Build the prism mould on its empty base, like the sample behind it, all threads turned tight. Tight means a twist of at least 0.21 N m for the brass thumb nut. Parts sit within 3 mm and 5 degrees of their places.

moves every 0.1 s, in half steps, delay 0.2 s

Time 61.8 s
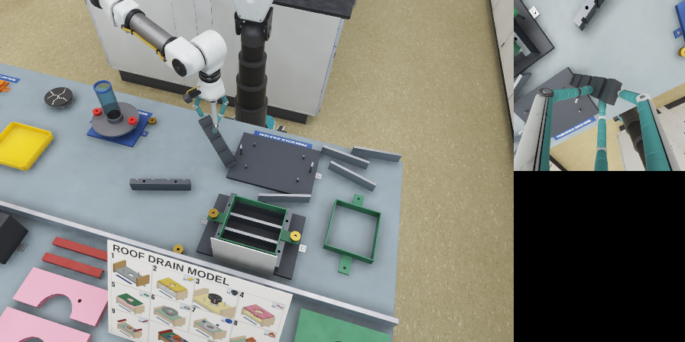C555 R475718440500600498472502596016t500481696i505513696m498510696e402634491

R573524486505420501500
R570522488505420501500i476477485
R565528488504424502500
R558538488501432502500
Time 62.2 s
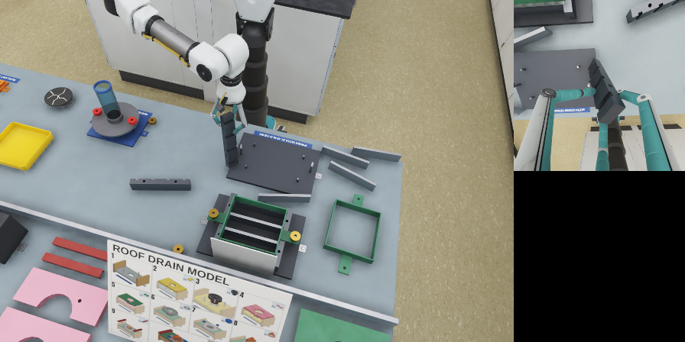C555 R490718438500600499429501571015t500486695i504513696m497513696e413635485

R545550489501444502500i480478487m524480486
R529562490501458502500m526483486
R516570492501472502500i486480490m530485485
R505568492498484501500i488481491m532488485
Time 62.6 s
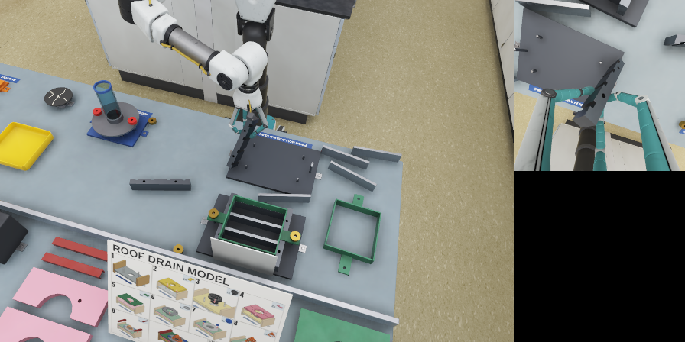C555 R501723436500600500407500537014t500483697i496509692m490507697e423638481

R502554496500492500500
R503530501m533489484
R502514503
Rm529481485
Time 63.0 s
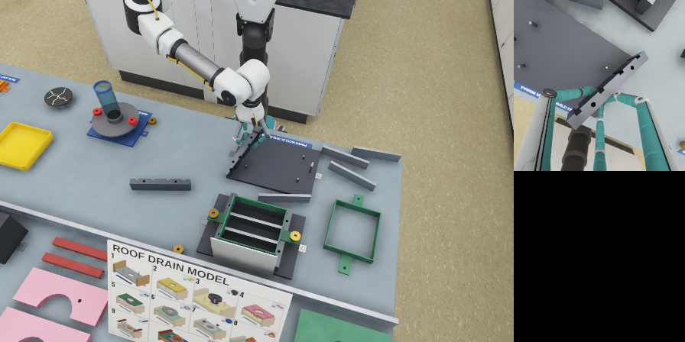C555 R502734435500600501404499527014t500483698i495510692m490508697e427644480

hold
hold
Rt500528489
hold
hold
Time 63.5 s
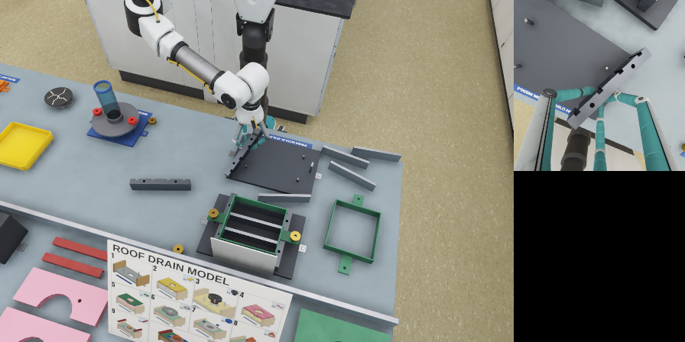C555 R502736435500600500404499527014t500483698i496510692m490508697e427646480

R508502505500502500500
R511510507499504498500
R518520510499508498500
R519524512500508500500
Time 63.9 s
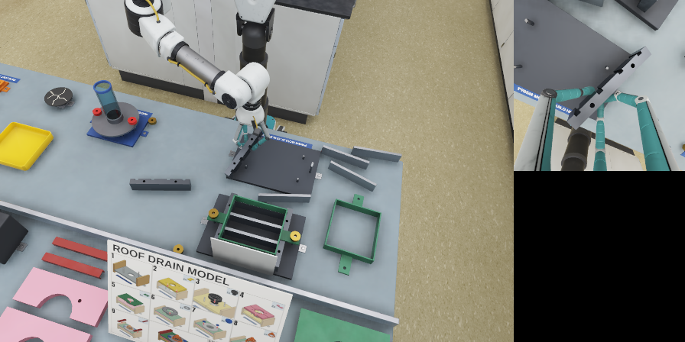C555 R502737435499600500404499528014t500483698i496510692m491508697e427646480

R519526512500508500500
R516524511500506500500
R513520511
R510518508
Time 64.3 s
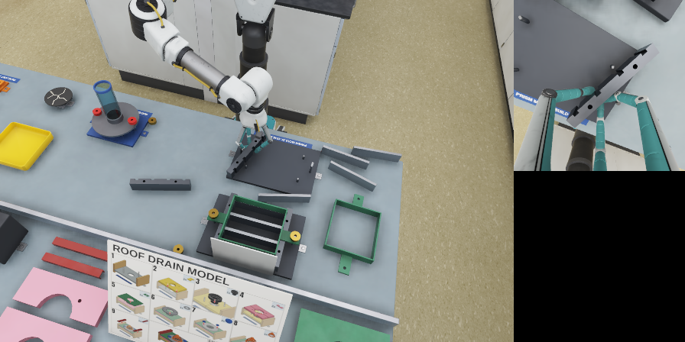C555 R505742437500600500405500532014t500483698i496510692m490508697e429649480

R507514508
R506510506
hold
Rt500529488m528482485
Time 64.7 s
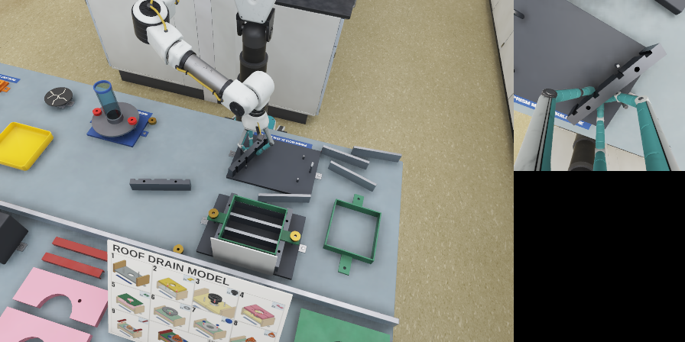C555 R506746438500600500406500533014t500483698i496510692m490508697e431651480

hold
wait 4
R501494502502508499500t500526489i491481493m525484487
R501500502500514500500t500519493i492490496m518489492
R501500502500520500500t500507498i498495499m506496498
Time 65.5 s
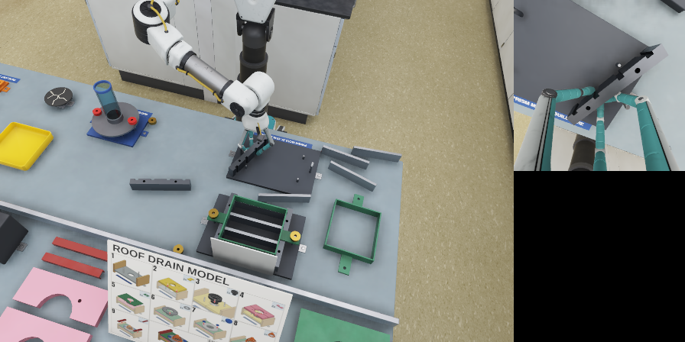C555 R506747438500600500406500533014t500484698i496510692m490508697e431652480

R501498502500520500500t500499500i500500499m499500500
R500498504500516500500t500498500i501500500m499500500
R499500505500512500500t500501500i500499500m500499500
R498498504500508500500t500501500
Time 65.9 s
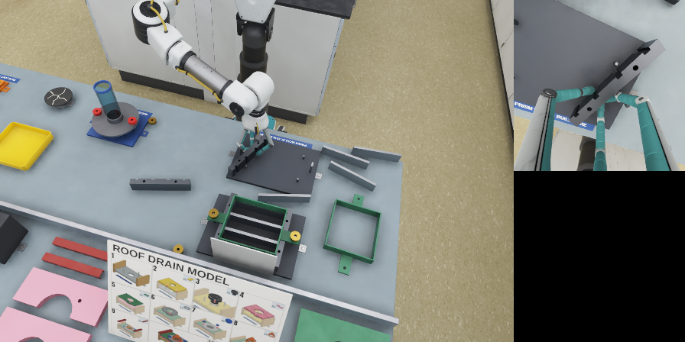C555 R506747438500600500409500542016t500482698i497512693m489510698e430652480

R495498503500506500500t500499500i502502500m498501500
R492496502501506502500t500492500i517507503m492504500
R490494499501508502500t500496500i519505504m495502500
R487490494500512500500t500491501i529510506m492504501
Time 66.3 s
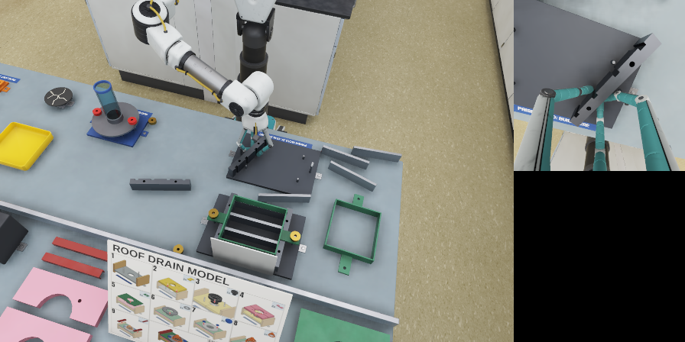C555 R506747438500600500412500548018t500479698i498509693m488509699e430652480

R487488489500516500500t500496501i524506504m494502501
R487486487500518500500t500497501i517504503
R488486484500518500500t500502500i501499501m497501500
R490488483500516500500i493497500
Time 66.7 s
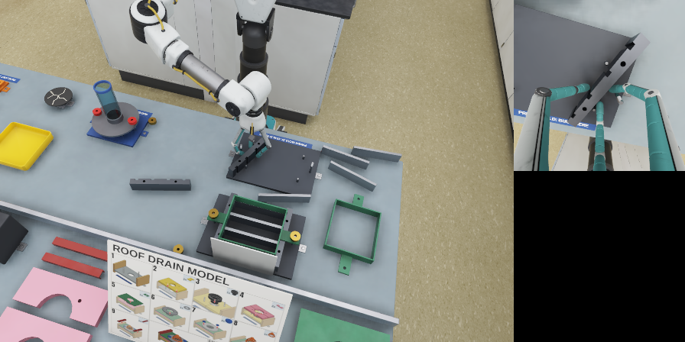C555 R504746437500600500415500553044t500470699i525517699m479513699e429651480

R492490486500512500500t500501500
R495492491500508500500
hold
hold
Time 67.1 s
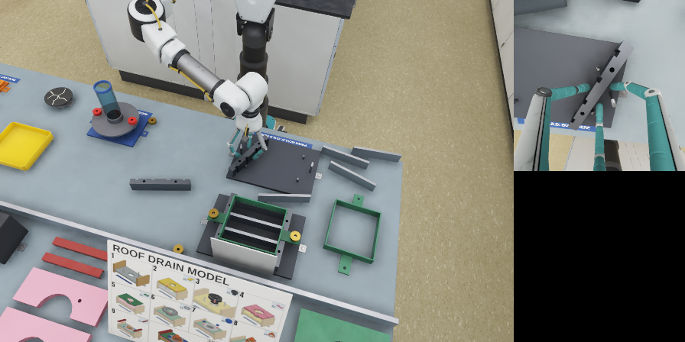C555 R501744434500600500421500561045t500472699i526515700m476514699e428651480

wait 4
R504498500
R508498498498502501500
R510498497
R508498498
